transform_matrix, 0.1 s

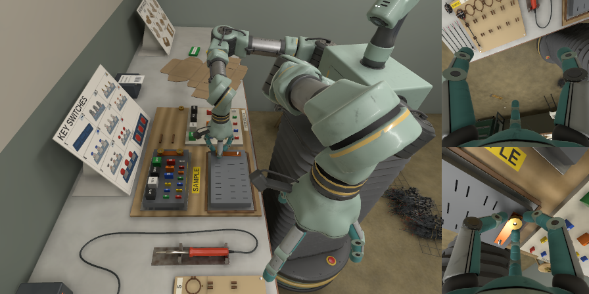R 456 -65 64, 0 0 -100, -17 -99 0, 32, tips 0 -24 146, 21 12 147, -21 12 146. L 430 439 353, 0 0 -100, 0 -100 0, 142, tips 0 82 147, 71 -41 147, -71 -41 147. Base. Camera 617 605 754, -17 -69 -70, -98 21 4
right matrix: 0.986 -0.167 0.002 0.456 -0.167 -0.986 -0.002 -0.065 0.003 0.002 -1.000 0.064; gripper: 0.032; thumb: 0.000 -0.024 0.146; index: 0.021 0.012 0.147; middle: -0.021 0.012 0.146
left matrix: 1.000 -0.001 -0.003 0.430 -0.001 -1.000 0.000 0.439 -0.003 0.000 -1.000 0.353; gripper: 0.142; thumb: 0.000 0.082 0.147; index: 0.071 -0.041 0.147; middle: -0.071 -0.041 0.147
base: 0.000 0.000 0.000

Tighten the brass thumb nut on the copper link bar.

right matrix: 0.882 0.472 0.002 0.456 0.472 -0.882 -0.001 -0.065 0.001 0.002 -1.000 0.065; gripper: 0.031; thumb: 0.000 -0.023 0.146; index: 0.020 0.012 0.146
